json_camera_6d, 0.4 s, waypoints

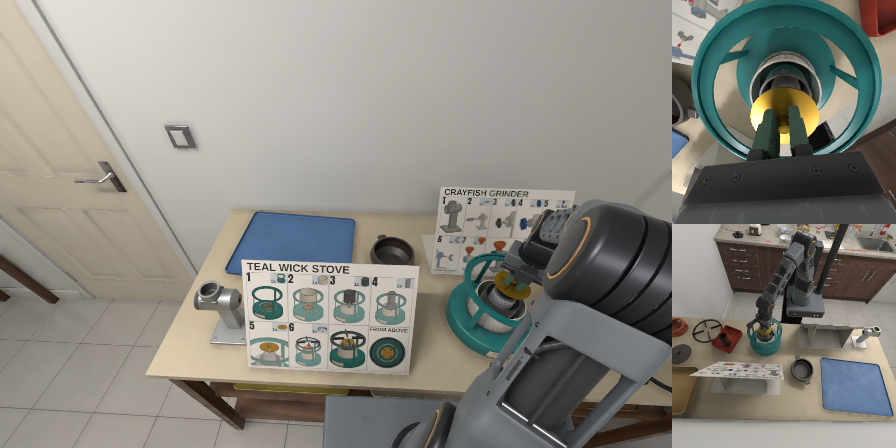R 446 140 649, 7 67 74, 78 43 -46, 15. Base. Head 2 43. Camera 751, 0 -73 -68
{"arm": {"position": [0.446, 0.140, 0.649], "rotation": [0.621, -0.611, 0.491, 0.781, 0.426, -0.457], "gripper": 0.015}, "base": [0.000, 0.000, 0.000], "head": [0.036, 0.750]}

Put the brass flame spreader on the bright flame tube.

{"arm": {"position": [0.446, 0.144, 0.653], "rotation": [0.617, -0.613, 0.493, 0.784, 0.424, -0.454], "gripper": 0.000}, "base": [0.000, 0.000, 0.000], "head": [0.036, 0.750]}
